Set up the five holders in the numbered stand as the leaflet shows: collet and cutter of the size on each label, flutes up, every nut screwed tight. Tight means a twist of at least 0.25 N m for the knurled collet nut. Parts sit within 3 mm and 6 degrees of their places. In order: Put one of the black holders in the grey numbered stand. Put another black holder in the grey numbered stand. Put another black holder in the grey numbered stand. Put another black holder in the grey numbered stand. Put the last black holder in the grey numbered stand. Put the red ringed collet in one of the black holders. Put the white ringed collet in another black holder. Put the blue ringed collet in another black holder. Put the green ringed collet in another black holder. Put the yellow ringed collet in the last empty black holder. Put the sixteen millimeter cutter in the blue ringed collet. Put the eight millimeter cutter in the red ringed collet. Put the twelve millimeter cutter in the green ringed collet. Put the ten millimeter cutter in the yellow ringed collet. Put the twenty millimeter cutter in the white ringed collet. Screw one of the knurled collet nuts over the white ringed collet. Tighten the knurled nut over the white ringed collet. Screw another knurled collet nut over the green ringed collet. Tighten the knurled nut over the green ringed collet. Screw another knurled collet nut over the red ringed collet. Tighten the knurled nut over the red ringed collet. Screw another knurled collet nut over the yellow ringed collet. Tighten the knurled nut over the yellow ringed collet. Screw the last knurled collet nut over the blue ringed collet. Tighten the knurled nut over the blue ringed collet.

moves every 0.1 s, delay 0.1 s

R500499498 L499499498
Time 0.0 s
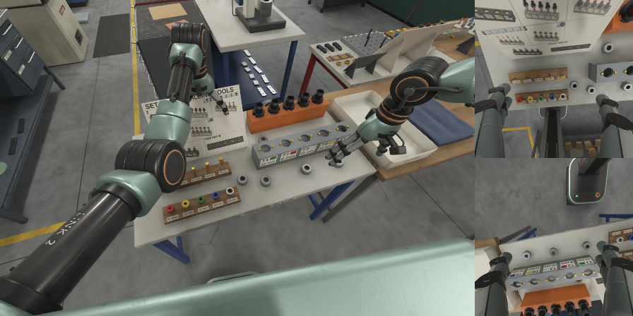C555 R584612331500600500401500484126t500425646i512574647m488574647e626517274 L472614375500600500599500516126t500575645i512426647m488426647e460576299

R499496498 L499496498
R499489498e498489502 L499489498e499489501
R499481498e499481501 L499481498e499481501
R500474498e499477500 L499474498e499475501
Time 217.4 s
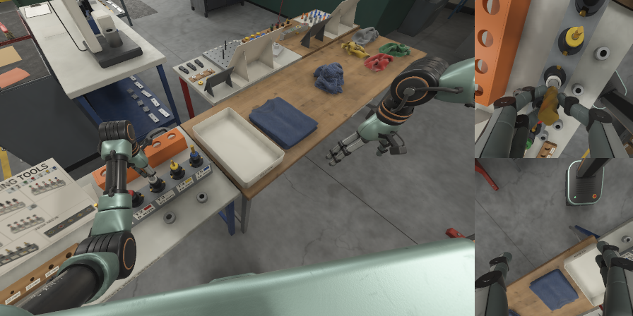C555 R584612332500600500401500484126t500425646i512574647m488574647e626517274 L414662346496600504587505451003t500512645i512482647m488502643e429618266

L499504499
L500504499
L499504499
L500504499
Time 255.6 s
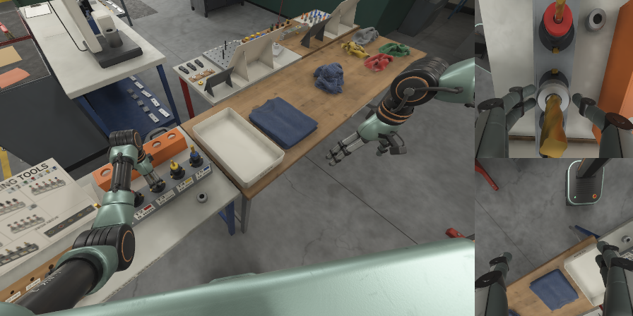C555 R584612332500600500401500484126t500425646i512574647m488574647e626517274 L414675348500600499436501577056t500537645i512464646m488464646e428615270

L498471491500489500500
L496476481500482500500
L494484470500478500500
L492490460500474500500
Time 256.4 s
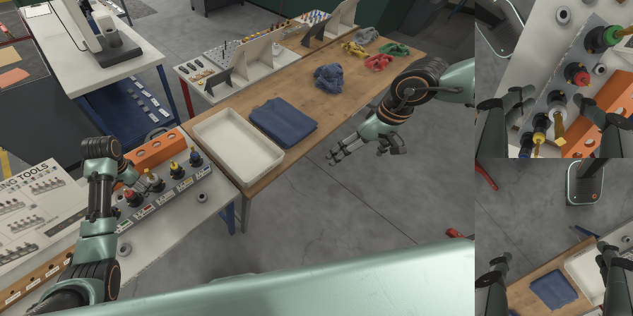C555 R584612332500600500401500484126t500425646i512574647m488574647e626517275 L409662325500600500404500526057t500538645i512463646m488464646e419624246

L483530470500470500500
L481537471500468500500
L479539469500465499500
L478538464500464499500
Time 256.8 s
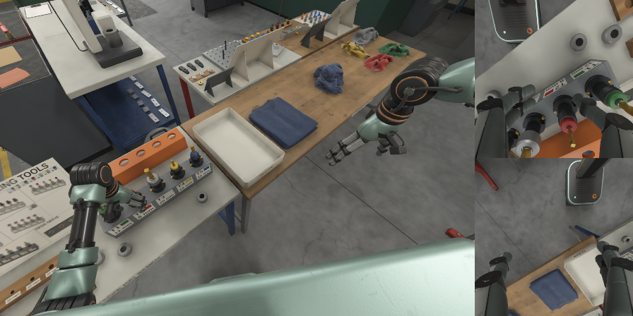C555 R584612332500600500401500484126t500425646i512574647m488574647e626517275 L401676312500600500402500481057t500538645i512463646m488464646e412624232

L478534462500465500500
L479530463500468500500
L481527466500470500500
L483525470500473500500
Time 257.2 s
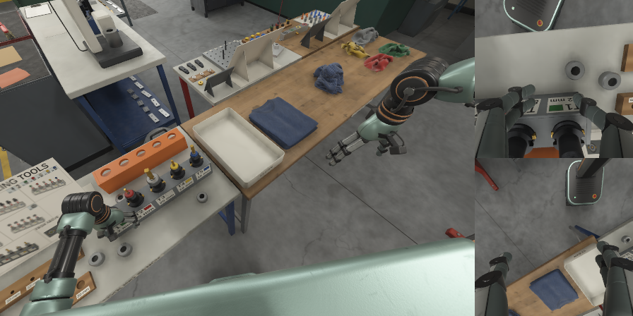C555 R584612332500600500401500484126t500425646i512574647m488574647e626517275 L394688299500600500419500442057t500538645i512463646m488464646e406621221

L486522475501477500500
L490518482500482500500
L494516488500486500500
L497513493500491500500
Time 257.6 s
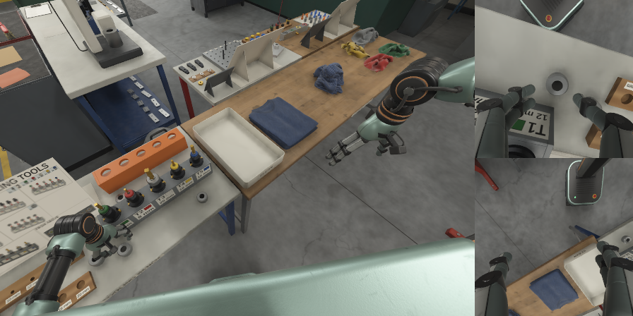C555 R584612332500600500401500484126t500425646i512574647m488574647e626517275 L388698289501600500443500418057t500538645i512463646m488464646e402618214

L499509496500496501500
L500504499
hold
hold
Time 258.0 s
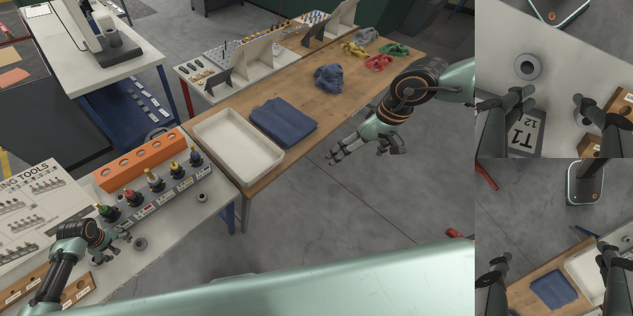C555 R584612332500600500401500484126t500425646i512574647m488574647e626517275 L387702287500600500450500413057t500538645i512463646m488464646e404619214

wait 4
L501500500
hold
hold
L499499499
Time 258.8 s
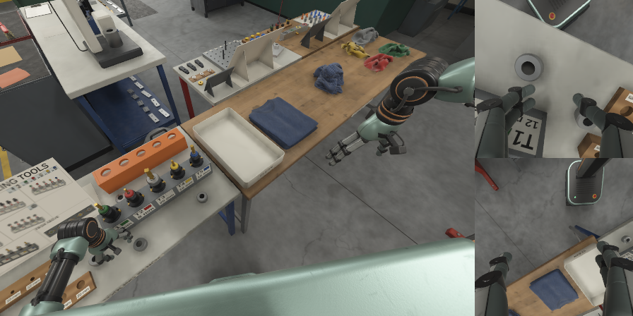C555 R584612332500600500401500484126t500425646i512574647m488574647e626517275 L387702288500600500450500413057t500538645i512463646m488464646e404619214

L500499499500497500500
L505496501500483500500
L511493503501468500500
L514491504501458500500
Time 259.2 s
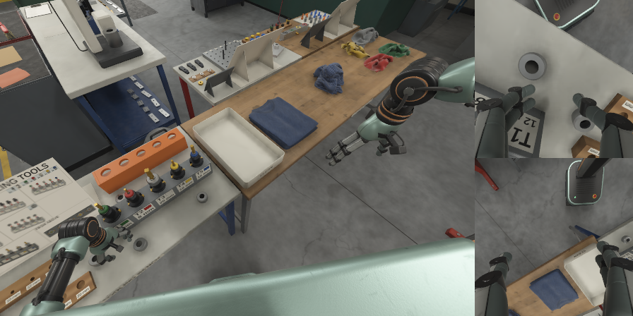C555 R584612332500600500401500484126t500425646i512574647m488574647e626517275 L389702288500600500464500407057t500538645i512463646m488464646e404619214

L516490504500452500500
L517490504500451499500
L517491505501450500500
L516495505500451500500
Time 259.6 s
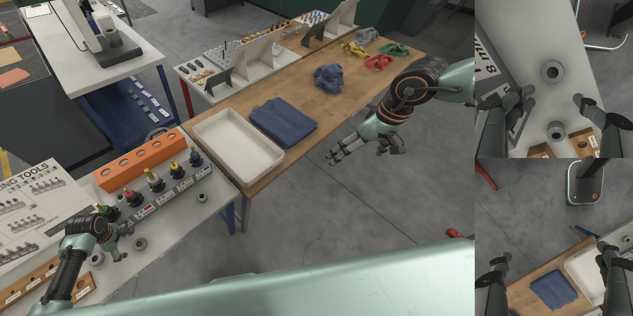C555 R584612332500600500401500484126t500425646i512574647m488574647e626517275 L395698290500600500530500405057t500538645i512463646m488463646e407621214

L517499505500450500500
L513507504500452500500
L509512502500455500500
L504512501501469500500
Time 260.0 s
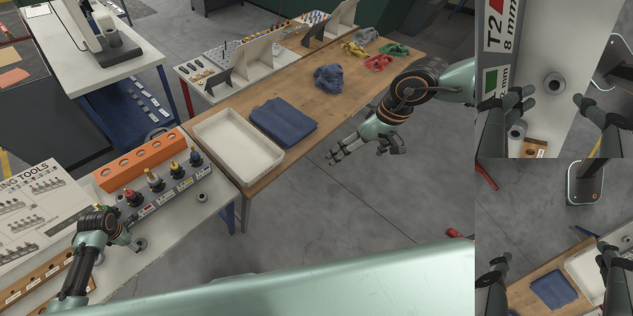C555 R584612332500600500401500484126t500425646i512574647m488574647e626517275 L401699292500600500584500446057t500538645i512463646m488463646e413623215

L501509500501483500500
hold
hold
L500500499500500500500
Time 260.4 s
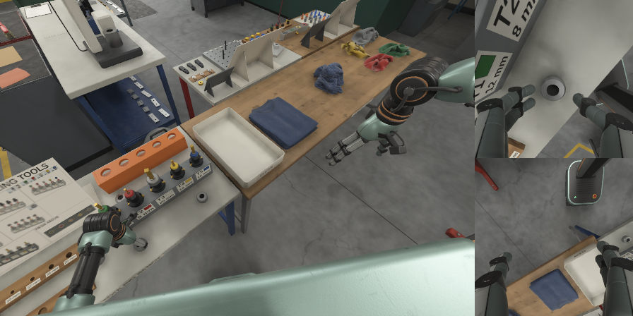C555 R584612332500600500401500484126t500425646i512574647m488574647e626517275 L402702293500600500594501467057t500538645i512463646m488463646e416624216

L500500499
L500501499
L499507499
L499514499
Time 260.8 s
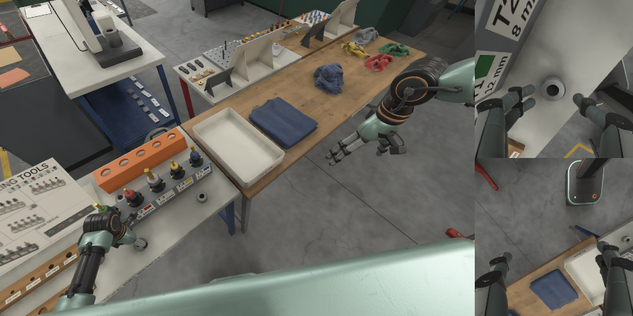C555 R584612332500600500401500484126t500425646i512574647m488574647e626517275 L402703293499600500594501467057t500538645i512463646m488463646e416625216

L500518498
L500518499t500496500i500504500m500504500
L500515499t500493500i500506500m500506500
L499509499500500500500t500491499i500507499m500507499
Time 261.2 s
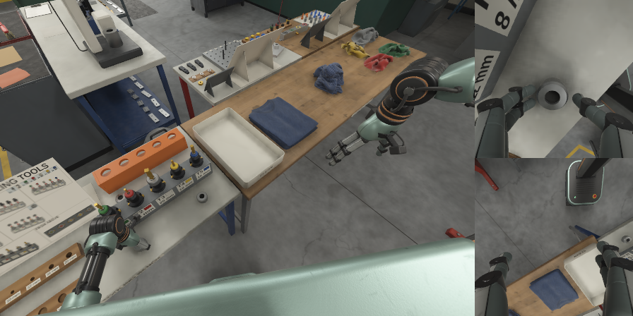C555 R584612332500600500401500484126t500425646i512574647m488574647e626517275 L402710293500600500594500467054t500536645i512465646m488465646e418625219

L500504499t500498500i500502500m500503500
L500501499t500496500i500504500m500505500
Lt500493499i500506499m500505499
Lt500479494i500516496m500516496
L500499499t500469487i500525492m500525492
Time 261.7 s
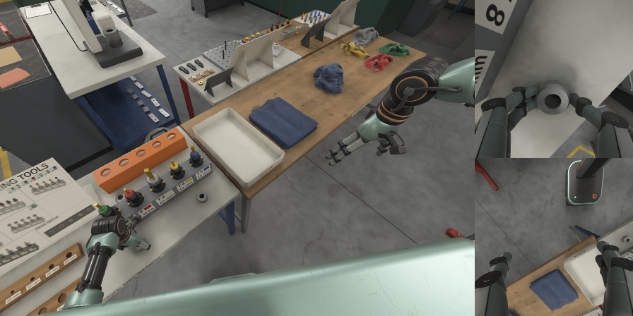C555 R584612332500600500401500484126t500425646i512574647m488574647e626517275 L402712293500600500594500467044t500530645i512469646m488470646e419626220

L500492499500497500500t500468487i500525492m500525492
L500482499500492500500i500526492m500526492
L499469499500482500500t500471489i500525493m500525493
L499459499500474499500t500472489i500524493m500524493
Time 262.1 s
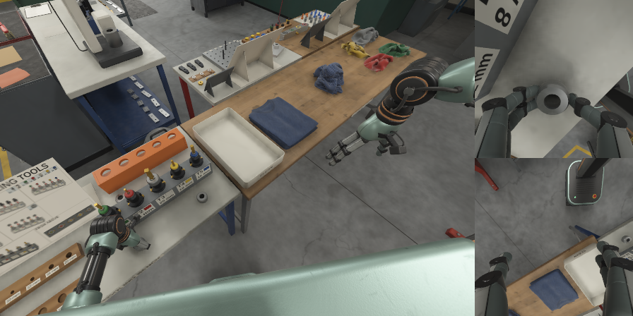C555 R584612332500600500401500484126t500425646i512574647m488574647e626517275 L402709292500600500596500472040t500528644i512471646m488471646e418625218

L499451500500468499500t500473490i500523494m500523494
L498447501500464500500i500522494m500522494
L493446505500462500500t500474491
L488448509500463500500t500475491i500521494m500521494
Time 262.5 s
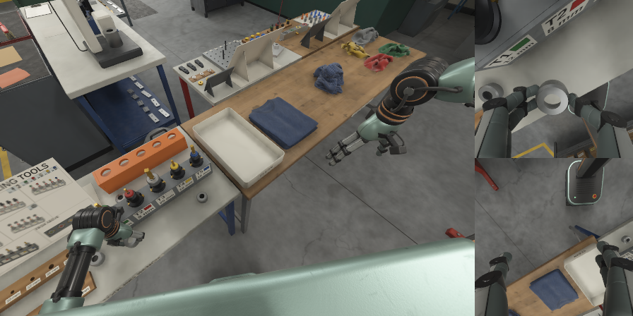C555 R584612332500600500401500484126t500425646i512574647m488574647e626517275 L401690293500600500599500515040t500528644i512471646m488471646e411622214

L482451516500462500500t500476492
L477455521500462499500
L472461524500462499500i500520494m500520494
L469464526500463500500t500476492
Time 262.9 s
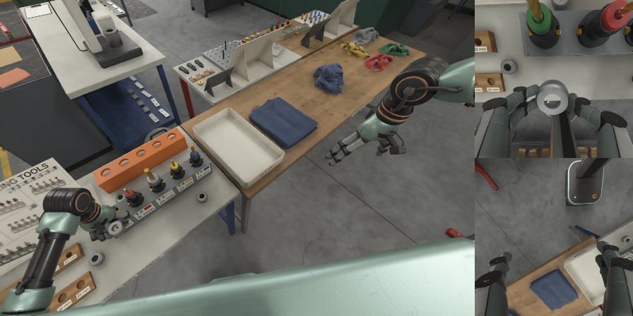C555 R584612332500600500401500484126t500425646i512574647m488574647e626517275 L395670299500600500577500564041t500529645i512471646m488471646e398616219

L471469525500466500500i500520495
L473472523500469500500t500477492
L475479521500473500500
L479487518500477500500
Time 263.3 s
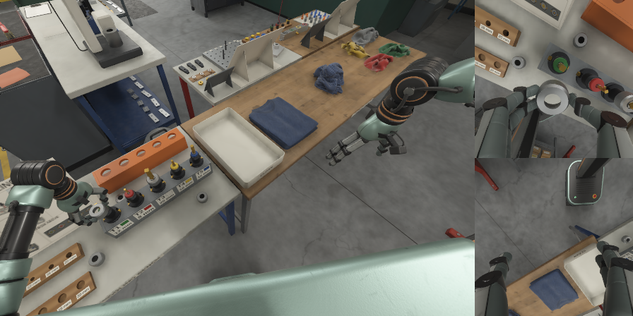C555 R584612332500600500401500484126t500425646i512574647m488574647e626517275 L381656311500600500532500595041t500529645i512471646m488471646e389610233

L485499512500481501500
L492509506500486501500
L497512502501491500500
L499508500501496500500
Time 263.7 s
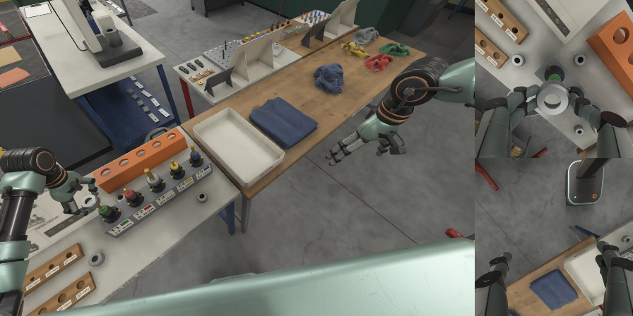C555 R584612332500600500401500484126t500425646i512574647m488574647e626517274 L376656315500600500509500600041t500529645i512471646m488471646e390610238

hold
Li500519495m500519495
hold
L500499499
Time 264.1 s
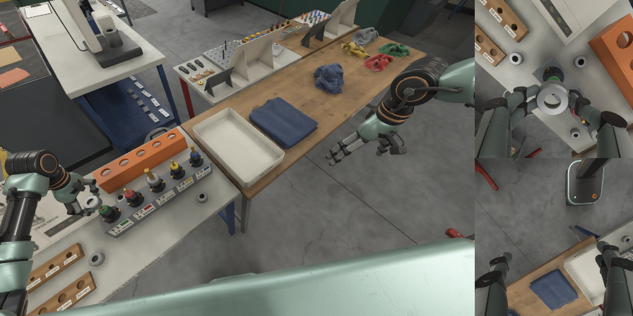C555 R584612332500600500401500484126t500425646i512574647m488574647e626517274 L376659316500600500506500600041t500529645i512471646m488471646e391611238

hold
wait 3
L500505499500497500500
L501512499500495500500
L501519499499495500500
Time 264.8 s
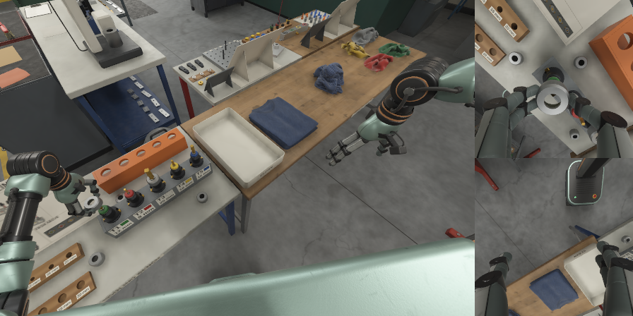C555 R584612332500600500401500484126t500425646i512574647m488574647e626517275 L376661316500600500503500600041t500529645i512471646m488471646e391611238

L500522499500496501500
L500521500500496501500
L500519499500497500500
L501514499500498500500
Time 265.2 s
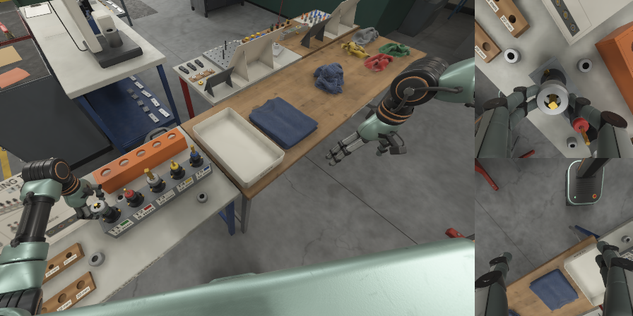C555 R584612332500600500401500484126t500425646i512574647m488574647e626517274 L376671316500600500497500600041t500529645i512471646m488471646e396614239

L500511498500498500500
L500507499
L500506499501502500500
L500502499501516500500
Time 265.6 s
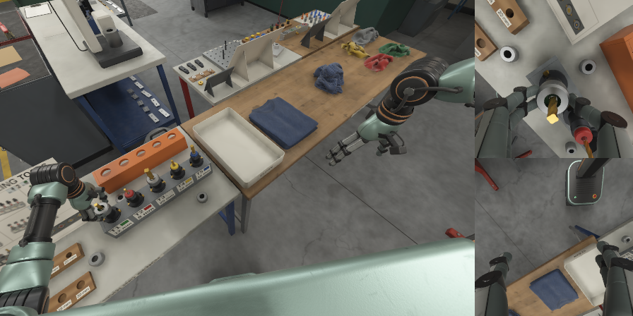C555 R584612332500600500401500484126t500425646i512574647m488574647e626517274 L376674316500600499495501600041t500529645i512471646m488471646e397615239

L501501498500531500500
L501501499500545500500
L501501498500553500500
L501501498500557500500
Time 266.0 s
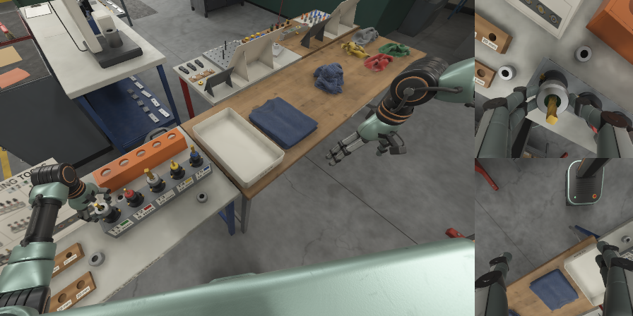C555 R584612332500600500401500484126t500425646i512574647m488574647e626517275 L376675316499600500552501586041t500529645i512471646m488471646e397615239

L501501498500557500500
L501501498500557499500
L500501498500558499500
L500501498500557499500
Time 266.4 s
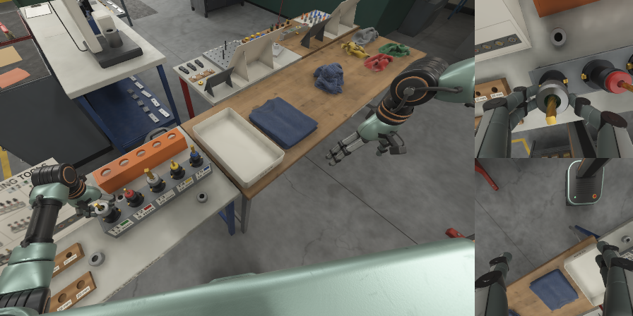C555 R584612332500600500401500484126t500425646i512574647m488574647e626517275 L376675316499600500598501522041t500529645i512471646m488471646e397615239

L500501498500559500500
L500501498500557499500
L500501498500557499500
L500501498500558499500
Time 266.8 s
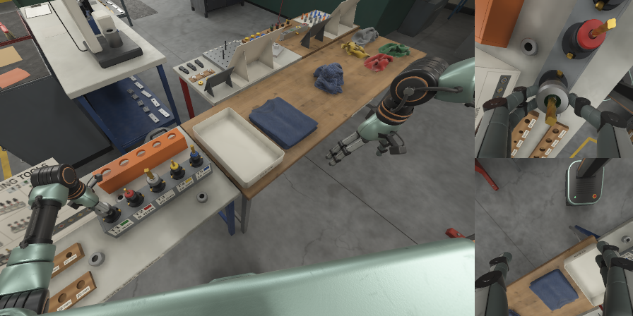C555 R584612332500600500401500484126t500425646i512574647m488574647e626517275 L376675316500600500587500451041t500529645i512471646m488471646e397615239

L500501498500557500500
L500501498500557500500
L500501498500557499500
L500501499499558499500
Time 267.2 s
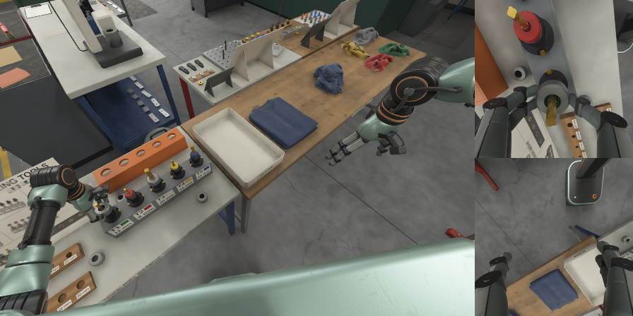C555 R584612332500600500401500484126t500425646i512574647m488574647e626517275 L376675315499600501523501403041t500529645i512471646m488471646e397615238

L500501499499557500500
L500501499499557500500
L500501499500557500500
L500501499500557500500
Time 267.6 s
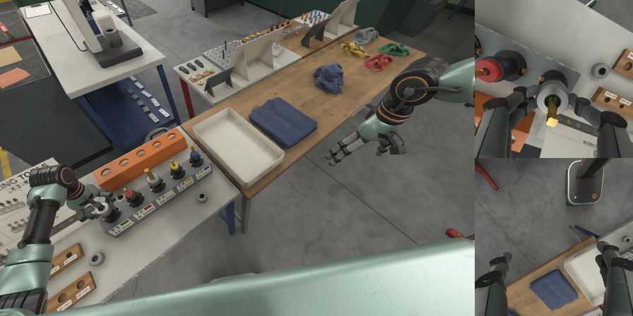C555 R584612332500600500401500484126t500425646i512574647m488574647e626517275 L375675316500600500437500423041t500529645i512471646m488471646e396615239

L500501499499558500500
L500501499499557500500
L500501499500557500500
L500501499500558500500
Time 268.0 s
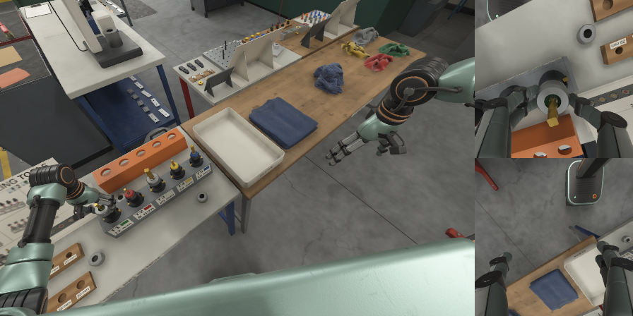C555 R584612332500600500401500484126t500425646i512574647m488574647e626517275 L375675316501600500401501483041t500529645i512471646m488471646e396615239

L501501499500559501500
L501501499500558501500
L501501499500557500500t500483495i500515496m500514496
L501501499500550500500t500494499i500505499m500505499
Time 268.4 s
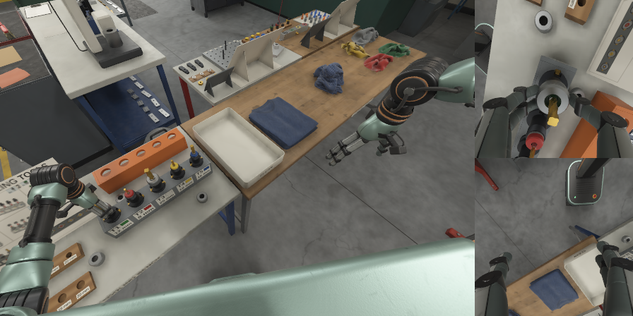C555 R584612332500600500401500484126t500425646i512574647m488574647e626517275 L375675316500600500421500562041t500529645i512471646m488471646e397615239

L501501499500541500500t500501500i500499500m500499500
L500501499500525500500t500502500i500498500m500498500
L500501499500510500500t500503500i500497500m500497500
Li500497500m500497500
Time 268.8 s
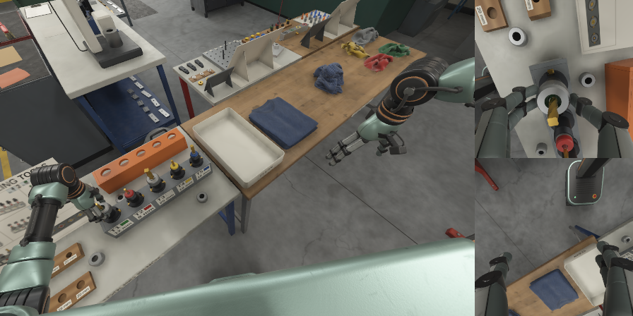C555 R584612332500600500401500484126t500425646i512574647m488574647e626517275 L375675316500600499459501591046t500532645i512468646m488469646e397615240

hold
L500499499500497500500t500501500
L500499498500484500500t500501500
L500499498500469500500t500502500
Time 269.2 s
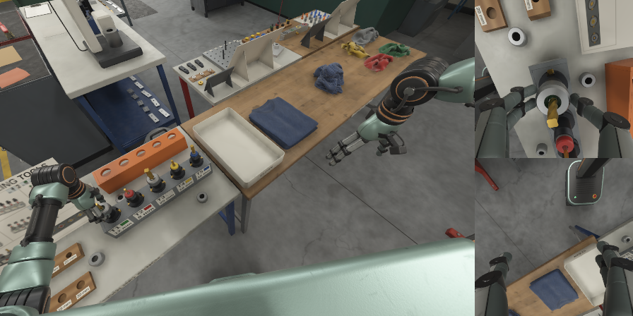C555 R584612332500600500401500484126t500425646i512574647m488574647e626517275 L376675316500600499456501590049t500533645i512467646m488467646e397615239

L499499499500456501500
L499499499500448501500
L500500498501444500500
L500500498501442500500
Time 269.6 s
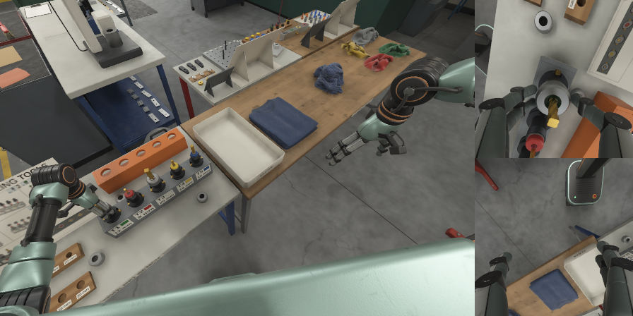C555 R584612332500600500401500484126t500425646i512574647m488574647e626517275 L375675316500600499411500545051t500535645i512466646m488467646e397615240

L500499498500442500500
L500499498500443500500
L500499498500442500500
L500499498500442500500
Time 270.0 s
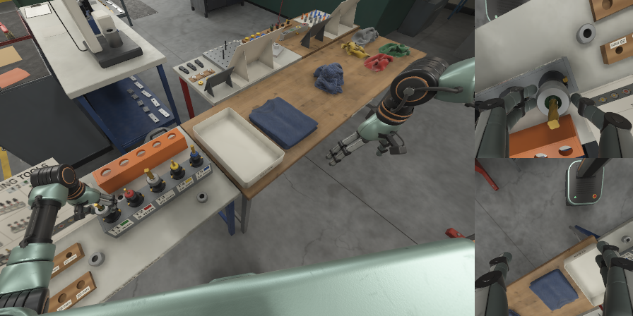C555 R584612332500600500401500484126t500425646i512574647m488574647e626517275 L375676315500600500407500464051t500535645i512466646m488467646e397615239

L500499498500443500500
L501499498501442500500
L501499498501442500500
L501499499500444500500
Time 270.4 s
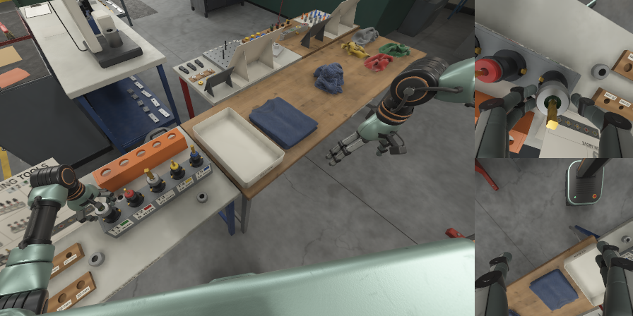C555 R584612332500600500401500484126t500425646i512574647m488574647e626517275 L376675315500600500463500407051t500535645i512466646m488467646e397615238

L501499499500442500500
L501499499500443500500
L501500499501443500500
L500499500501443500500
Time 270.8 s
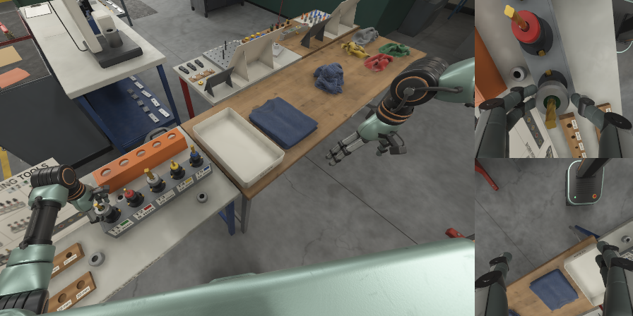C555 R584612332500600500401500484126t500425646i512574647m488574647e626517275 L376675315500600500552500415051t500535645i512466646m488467646e397615238

L500499499500444500500
L500499499500443500500
L501500500500442500500
L501499500501443500500
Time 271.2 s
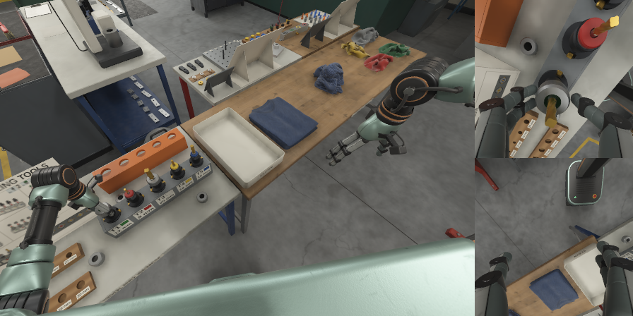C555 R584612332500600500401500484126t500425646i512574647m488574647e626517275 L376675315500600500595500470051t500535645i512466646m488467646e397615238

L500499500501443500500
L500499499500443500500
L500499500500443500500
L499499500500442500500
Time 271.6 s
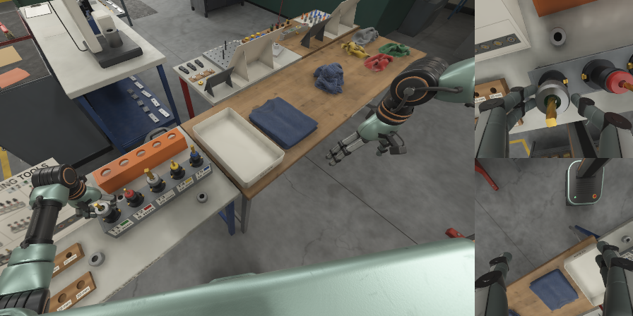C555 R584612332500600500401500484126t500425646i512574647m488574647e626517275 L376675316500600500587500550051t500535645i512466646m488467646e397615239

L499500500500443500500
L499499499500443500500t500496500i500504500m500504500
L499499499500450500500i500505500
L499499499500460500500t500496500m500504500
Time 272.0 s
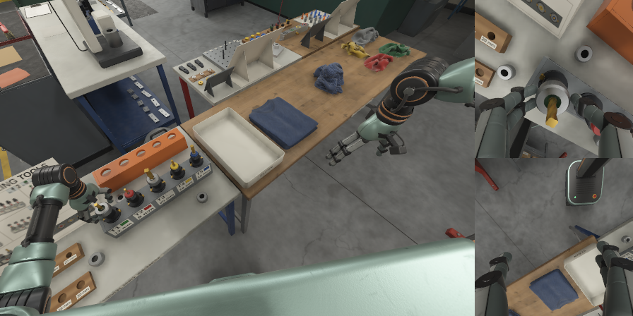C555 R584612332500600500401500484126t500425646i512574647m488574647e626517275 L376675316500600500524500597048t500533645i512468646m488468646e397615239

L500499499500475500500t500496500i500499500m500504500
L500499499501493500500t500494499i500504499m500505499
L500499499501514500500t500481495i500515497m500515497
L500499499500531500500t500470488i500525492m500524492
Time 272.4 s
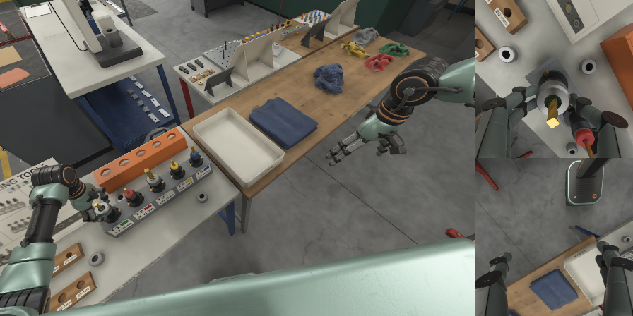C555 R584612332500600500401500484126t500425646i512574647m488574647e626517275 L376675316500600500498500600044t500531645i512470646m488470646e397615239

L501499499500545500500t500467486i500527491m500526491
L501499499500553500500t500466485i500528491m500527491
L501499498500557500500t500467486
L501499498500557500500t500468486i500527491
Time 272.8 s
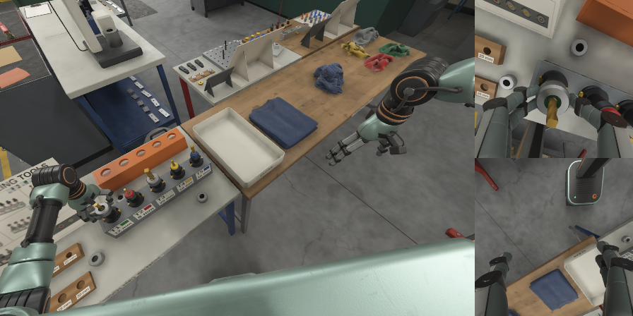C555 R584612332500600500401500484126t500425646i512574647m488574647e626517275 L376676316500600500559500580040t500529645i512471646m488471646e397615239

L501499498500558500500t500468487m500526492
L501499498500557500500
L501499498501558500500
L500499498500557499500
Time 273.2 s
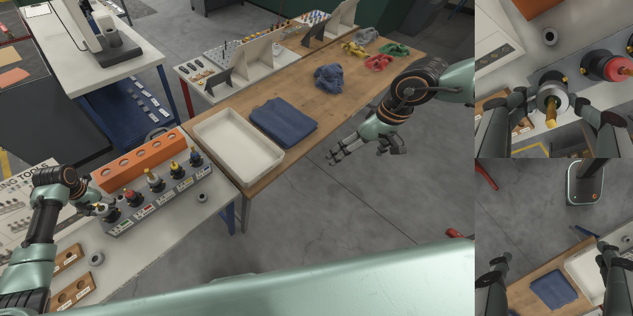C555 R584612332500600500401500484126t500425646i512574647m488574647e626517274 L376676315499600500600501501040t500529645i512471646m488471646e397615238

L500499498500559500500t500469488i500526492
L500499498500558500500
L500499498500558500500
L500499498500557499500
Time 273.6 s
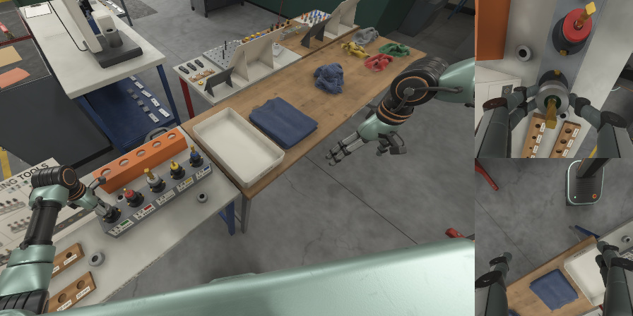C555 R584612332500600500401500484126t500425646i512574647m488574647e626517275 L376676315500600500575501434040t500529645i512471646m488471646e397615238

L500499498500557500500
L500499498500558500500t500470488m500525492
L500499499500557500500
L500499499499558500500
